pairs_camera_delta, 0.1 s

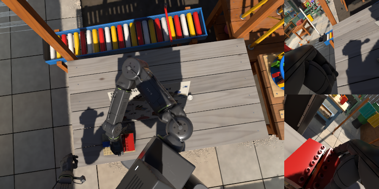R -119 276 1035, -1 18 98, 12 98 -17, 81, tips 12 -14 101, 18 93 103, 4 90 105, -10 85 103, -23 83 88. L -342 328 971, 13 3 99, 43 90 -8, 0, tips 18 -37 68, 15 -39 104, 5 -37 62, -9 -34 55, -19 -32 50. Base. Camera 1933, 1 -17 -98

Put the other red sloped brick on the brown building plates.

R: position x=+5 y=-1 z=+2 rotation rx=-0.5 ry=-0.5 rz=-0.4 grip=-3 thumb thumb_x=-1 thumb_y=+12 thumb_z=+2 index index_x=-1 index_y=-12 index_z=+4 middle middle_x=+0 middle_y=-8 middle_z=+1 ring ring_x=+0 ring_y=+0 ring_z=+0 little little_x=+0 little_y=+1 little_z=-1 | L: position x=+0 y=+0 z=+0 thumb thumb_x=+0 thumb_y=+0 thumb_z=+0 index index_x=-1 index_y=-1 index_z=+1 middle middle_x=+0 middle_y=+0 middle_z=+0 ring ring_x=+1 ring_y=-1 ring_z=+0 little little_x=+0 little_y=+0 little_z=+0 | base forward=+0 left=+0 turn_left=+0.0
